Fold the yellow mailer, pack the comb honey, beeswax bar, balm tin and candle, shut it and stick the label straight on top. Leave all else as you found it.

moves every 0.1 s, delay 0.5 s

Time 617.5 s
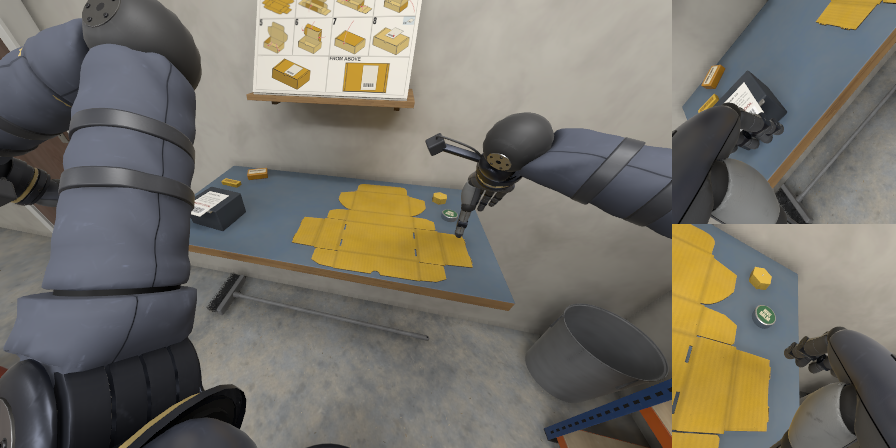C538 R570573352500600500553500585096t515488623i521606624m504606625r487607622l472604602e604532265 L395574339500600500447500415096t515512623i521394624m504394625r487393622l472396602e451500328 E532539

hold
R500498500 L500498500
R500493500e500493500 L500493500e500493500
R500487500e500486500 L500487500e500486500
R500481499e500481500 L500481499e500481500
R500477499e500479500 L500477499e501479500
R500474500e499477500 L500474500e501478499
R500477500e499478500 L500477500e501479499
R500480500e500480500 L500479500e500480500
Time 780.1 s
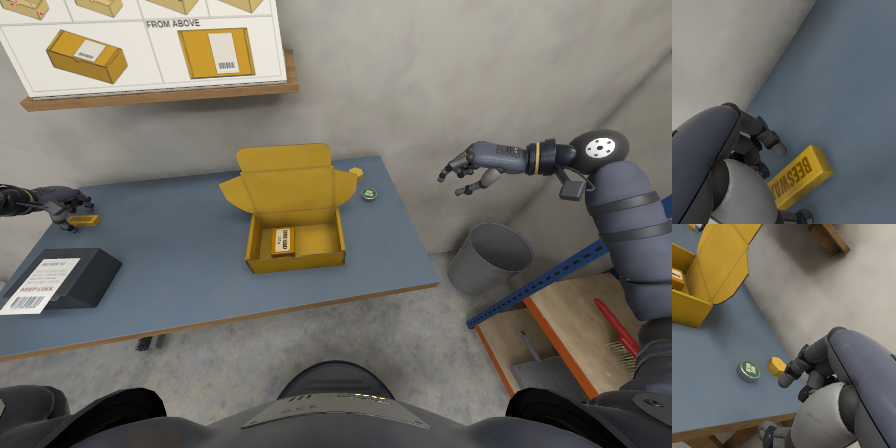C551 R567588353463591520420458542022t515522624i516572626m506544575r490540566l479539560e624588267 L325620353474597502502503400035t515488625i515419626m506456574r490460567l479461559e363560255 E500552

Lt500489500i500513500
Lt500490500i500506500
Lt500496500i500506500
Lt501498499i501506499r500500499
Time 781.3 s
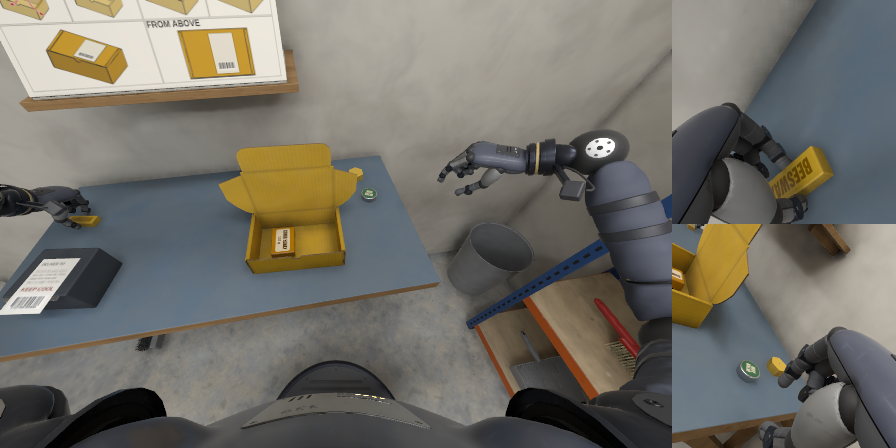C551 R567588353463591520420458542022t515522624i516572626m506544575r490540566l479539560e624588267 L325620353474597502502503400013t515474625i515436626m507456571r490460563l479461557e363560255 E500552

L500494500
L500485500m500500497r500499497l500499498
L508480498500502500500
L523482494500507500500m500499498r500499498l500499498
L537486491500511500500
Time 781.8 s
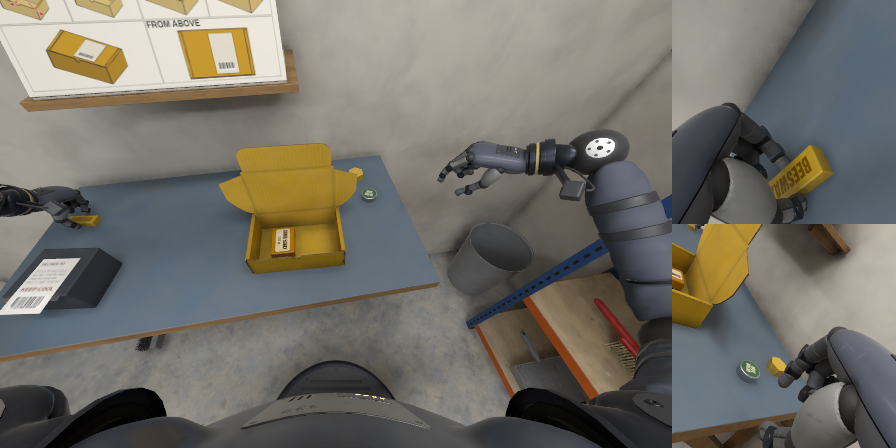C551 R567588353463591520420458542022t515522624i516572626m506544575r490540566l479539560e624588267 L325620353474597502502502400013t515474624i515436626m507456566r490459559l479460553e363560255 E500552

L547488489500513500500
L551491488500514499500m500500499r499499500
L552492488500515499500
L552493487500515500500
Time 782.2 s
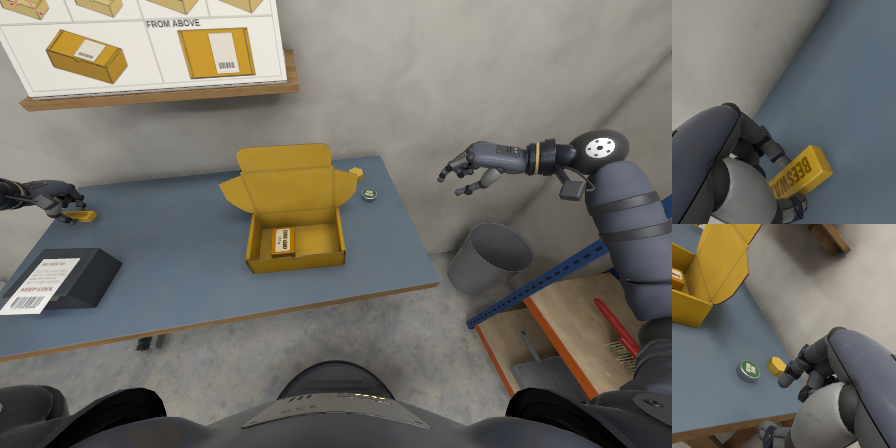C551 R567588353463591520420458542022t515522624i516572626m506544575r490540566l479539560e624588267 L329613352474597503497503400013t515474624i515436626m507456564r490459557l478459552e362556251 E500552

L552493487500515500500
L552494487500514499500
L552493487500514499500
L552493487499515499500
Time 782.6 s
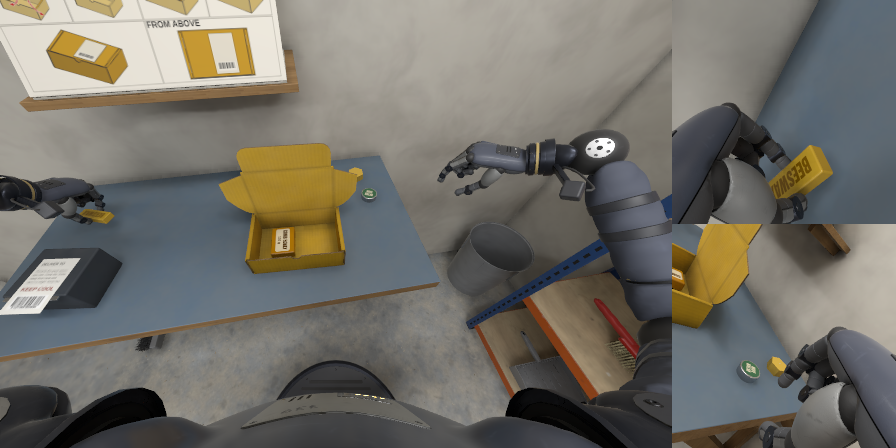C551 R567588353463591520420458542022t515522624i516572626m506544575r490540566l479539560e624588267 L351608347475596509476503403014t515474624i515436626m507455563r490458556l478459551e361548242 E500552

L552493487499515499500
L552492488500515499500
L551491488500515500500
L551491488500515500500
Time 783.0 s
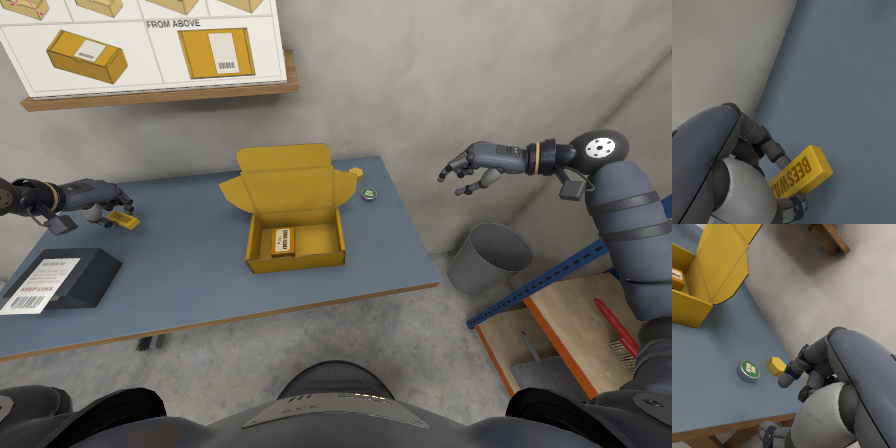C551 R567588353463591520420458542022t515522624i516572626m506544575r490540566l479539560e624588267 L377605341478596515453503412013t515474624i515436626m507455563r490457556l478459551e361543237 E500552

L552491488500516499500
L552491489500516499500
L551490490500516500500
L551491491499516500500
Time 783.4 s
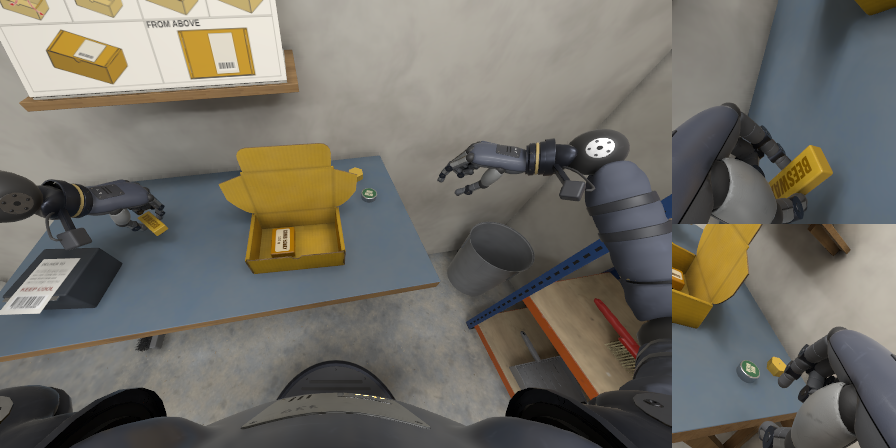C551 R567588353463591520420458542022t515522624i516572626m506544575r490540566l479539560e624588267 L400601335482596519434503425013t515474624i515436626m507455563r490457556l478459551e361543237 E500552

L552492493499517499500
L552494496500517499500e508527540
L552497498500517500500
L552500500500518500500
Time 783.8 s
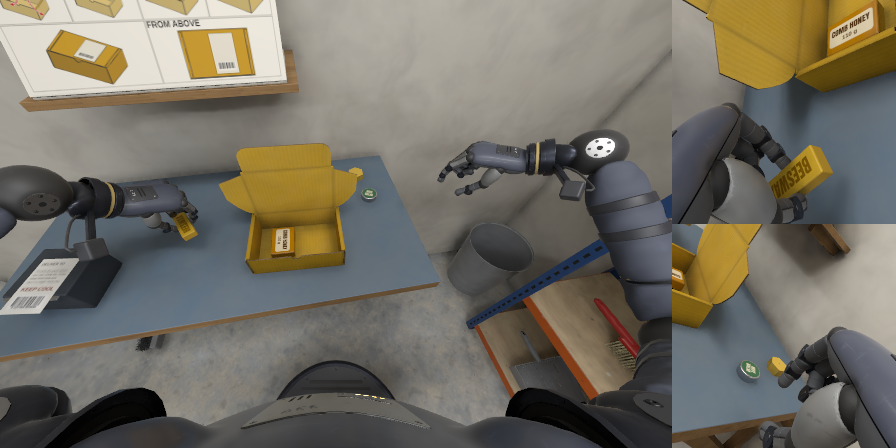C551 R567588353463591520420458542022t515522624i516572626m506544575r490540566l479539560e624588267 L420598331486596523419503441013t515474624i515436626m507455563r490457556l478459551e361548243 E500552

L553505503500518499500
L547511506500515499500
L537517507500512500500
L524523505500508500500
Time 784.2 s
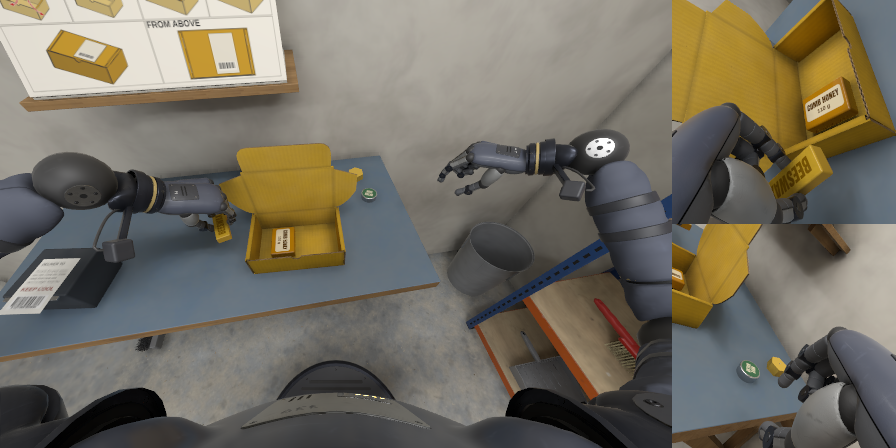C551 R567588353463591520420458542022t515522624i516572626m506544575r490540566l479539560e624588267 L444595329493596525407503463013t515474624i515436626m507455563r490457556l478459551e364561260 E500552

L510526501
L501524500
L499521500
L500516500
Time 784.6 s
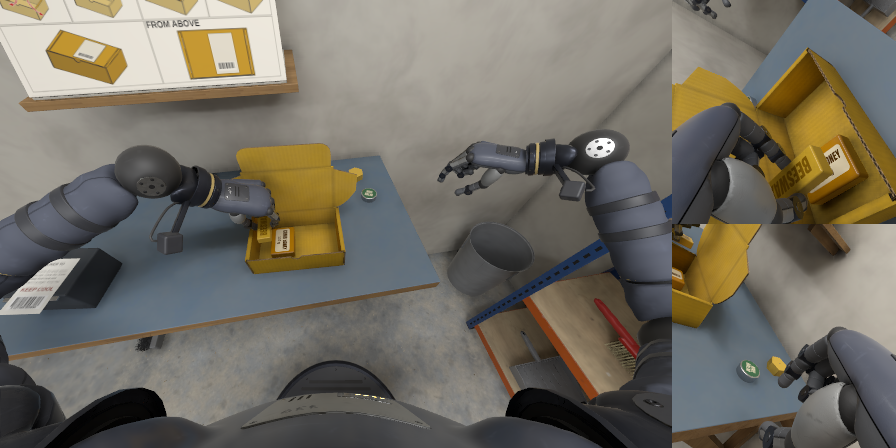C551 R567588353463591520420458542022t515522624i516572626m506544575r490540566l479539560e624588267 L465601331499597526401503488013t515474624i515436626m507455563r490457556l478459551e374573278 E500552

L500510500
L500505500
hold
hold
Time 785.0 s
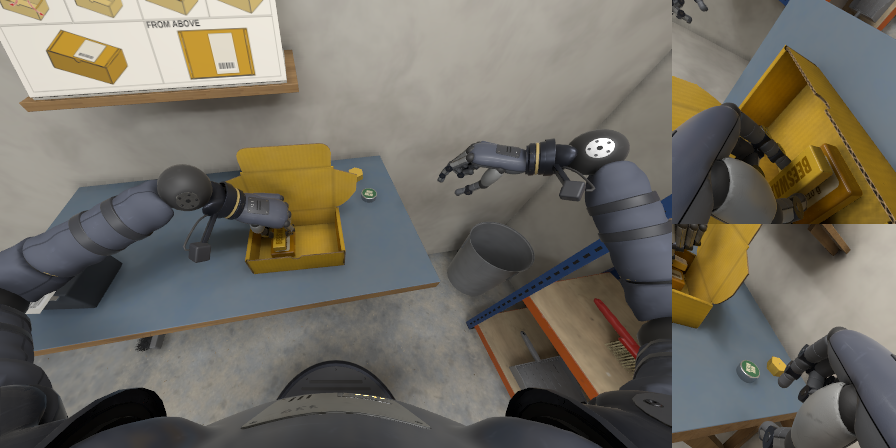C551 R567588353463591520420458542022t515522624i516572626m506544575r490540566l479539560e624588267 L467611332500597526401503489013t515474624i515436626m507455563r490457556l478459551e377578279 E500552

L500501500500501500500t500494499i501506499
Lt500501500i500501500
Lt500502500i500499500
Lt500503500i500497500
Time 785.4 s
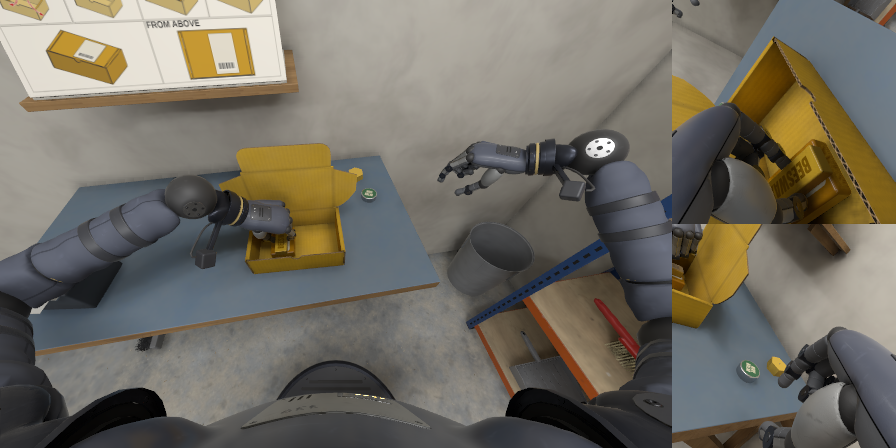C551 R567588353463591520420458542022t515522624i516572626m506544575r490540566l479539560e624588267 L467613332500597526401503489013t515474624i515436626m507455563r490457556l478459551e376579278 E500552

Lt500503500i500496500
Lt500505500i500492500m500500502r500501502l500501501
Lt500505500i500494500m500501507r500501504l501502505
Lt500504500m500502508l500501504
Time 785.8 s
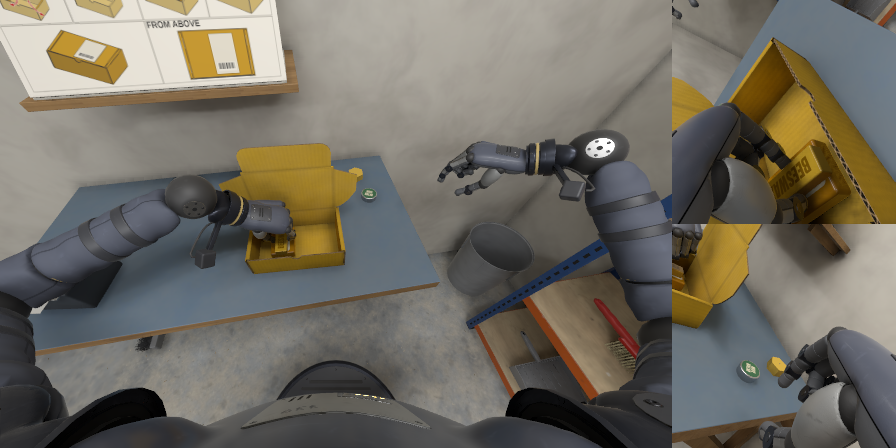C551 R567588353463591520420458542022t515522624i516572626m506544575r490540566l479539560e624588267 L467613332500597526401503490016t515476624i515435626m507455563r490457556l478459551e376579278 E500552

Lt501500500m499501507r500501506l500501503
Lt500498500m499500505l501501504
L500498500r500501505l501501504
L500497500r500500502
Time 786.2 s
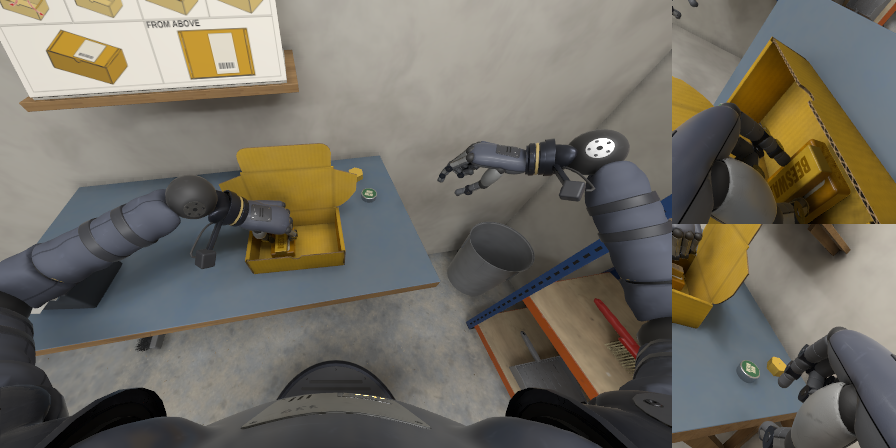C551 R567588353463591520420458542022t515522624i516572626m506544575r490540566l479539560e624588267 L467614332500597526401503490024t515480624i515428626m507456565r490458558l478460552e376579278 E500552

L500494500r500500502
L500489499l500500501
L500483499m500500501
L499478500
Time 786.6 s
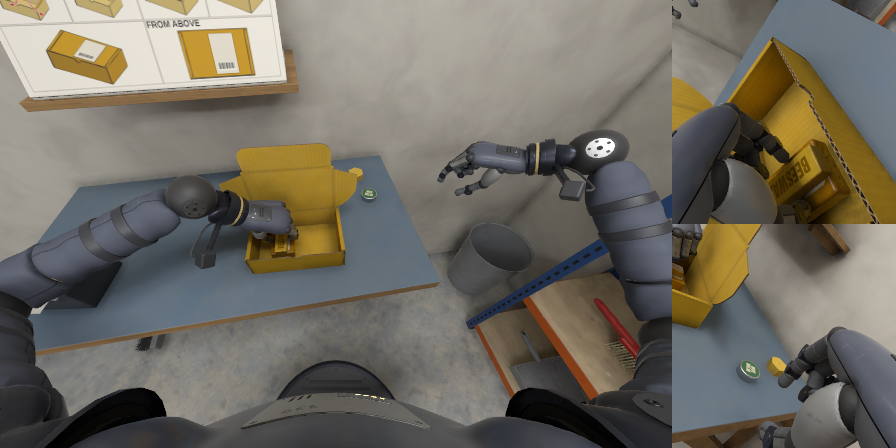C551 R567588353463591520420458542022t515522624i516572626m506544575r490540566l479539560e624588267 L467613332500597526401503490023t515480624i515426626m506457573r490460565l479461558e376579278 E500552

L500480500
hold
L500498500
hold
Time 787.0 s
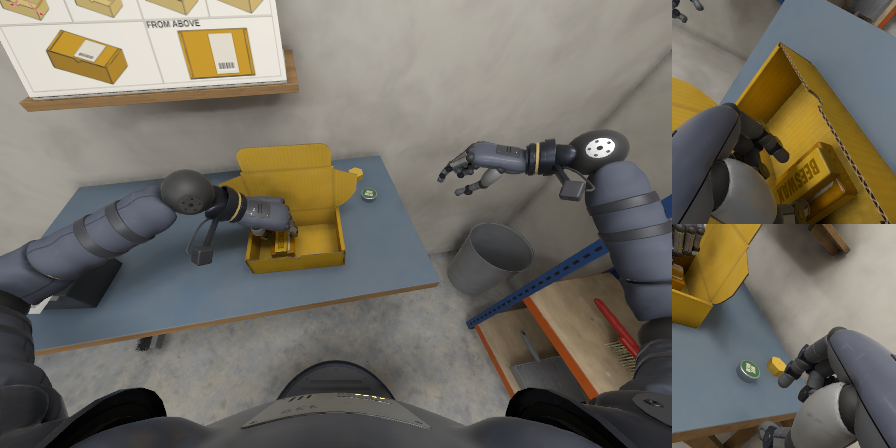C551 R567588353463591520420458542022t515522624i516572626m506544575r490540566l479539560e624588267 L467607332500597526401503490023t515480624i515426626m506457574r490460566l478461559e376577279 E500552

hold
R483508509501498495500t500491501i500508500 L485491497499497497500
R466516518501496490500t500483501i500517500 L469483494498495493500
R458518522501495488500t500482500i500518500 L458483492497494490500
